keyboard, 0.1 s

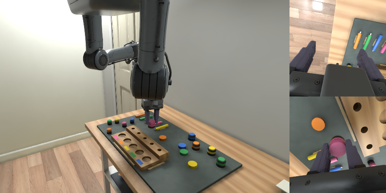R 31 422 861, -2 100 7, -96 0 -29, 35. L -39 307 1232, 0 100 0, 53 0 -85, 94. Base. Camera 527, 0 32 95, 100 1 0

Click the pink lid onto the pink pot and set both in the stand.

R> a23 s3 i1 x10
